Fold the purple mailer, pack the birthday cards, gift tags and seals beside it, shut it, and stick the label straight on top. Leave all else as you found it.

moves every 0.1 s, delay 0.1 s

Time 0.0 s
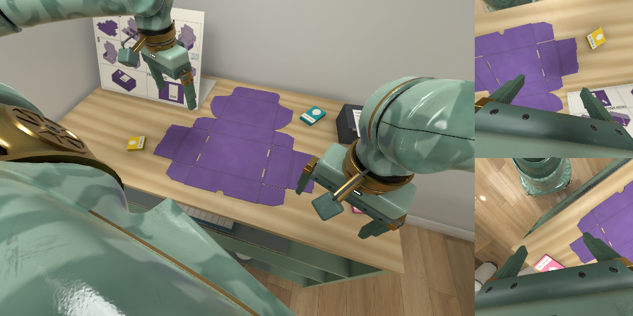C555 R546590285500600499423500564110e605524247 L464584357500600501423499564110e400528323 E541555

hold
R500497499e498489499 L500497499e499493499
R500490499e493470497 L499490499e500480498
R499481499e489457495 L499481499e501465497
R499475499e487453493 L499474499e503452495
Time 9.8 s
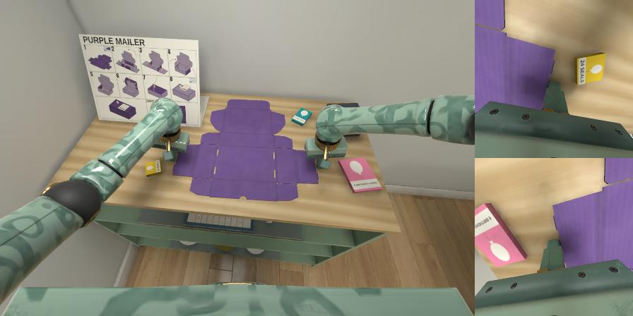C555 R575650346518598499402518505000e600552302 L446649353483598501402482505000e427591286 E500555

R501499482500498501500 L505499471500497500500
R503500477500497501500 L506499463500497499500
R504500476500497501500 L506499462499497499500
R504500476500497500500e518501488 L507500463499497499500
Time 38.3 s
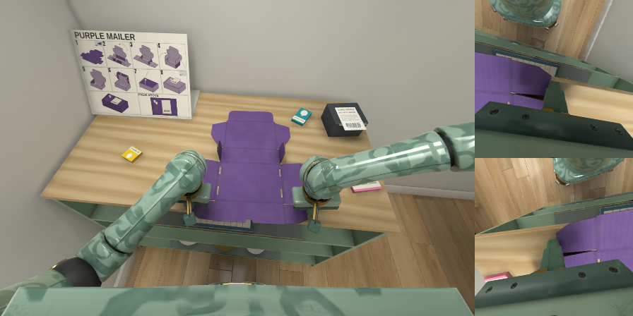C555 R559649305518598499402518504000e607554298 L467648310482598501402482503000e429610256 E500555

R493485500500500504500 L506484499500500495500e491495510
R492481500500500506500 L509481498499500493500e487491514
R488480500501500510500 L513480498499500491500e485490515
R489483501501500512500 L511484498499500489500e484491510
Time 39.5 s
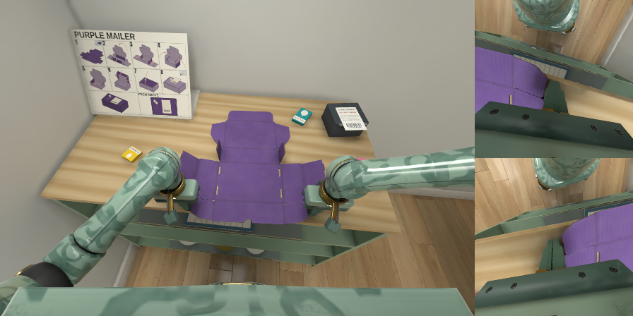C555 R560650305494600500400494504000e620554287 L465649310507600499400507503000e418608253 E500555

R495500499501500503500 L505500499500500497500
R490499499501499507500 L509500498500499493500
R490495499500499510500 L509495498500499490500
R491490500500500512500 L508489499500500488500
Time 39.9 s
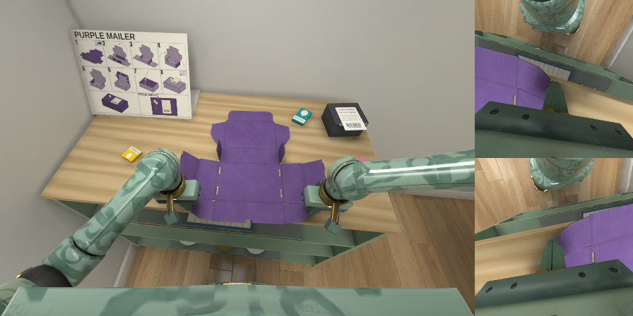C555 R557649305483599500401483503000e622555285 L468648309517598500402517503000e417608252 E500555

R489487500501500512500 L511487499499500488500
R486486500501500511500 L514487499499500489500
R483488500500500511500 L517489498499500489500
R480491500500499510500 L520491498499500490500e508504496
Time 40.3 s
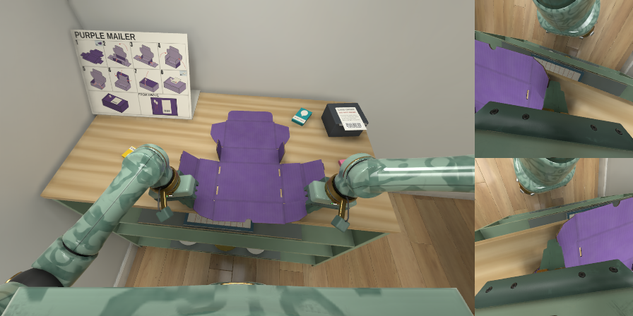C555 R552644305468595501405468503000e626553281 L473643309533595499406533503000e416608251 E500555

R481491501500499507500 L519491499500500493500
R479490500500500503500 L520490499
R471494500500500496500 L528494498500500504500
R464500501500500490500 L536499498500500510500e531503520
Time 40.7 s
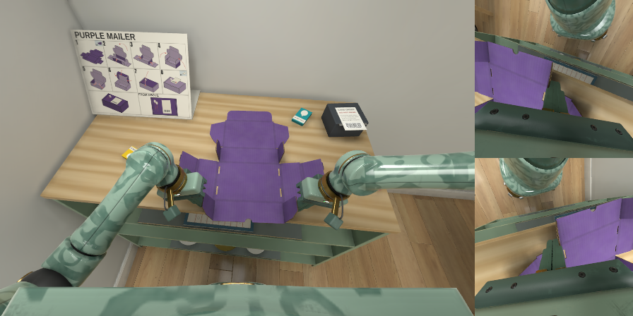C555 R543641305466594501406466503000e621554286 L482640309534594499406534503000e422609254 E500555

R465509502500500489500 L535509499501500512500
R471515502500501490500 L528516499501500510500
R481518500e470510518 L518518498501500506500
R491517499e485509507 L509516499
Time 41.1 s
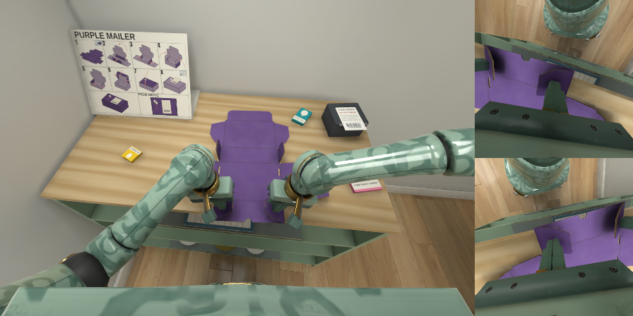C555 R531648306480598501402480504000e605559298 L494646308520598499402520503000e434610258 E500555

R498511499e495507501 L503510499
R501500500500499499500 L499501499
R508484499499499496500 L492483500500500503500
R516466499500500493500 L484465501500500507500
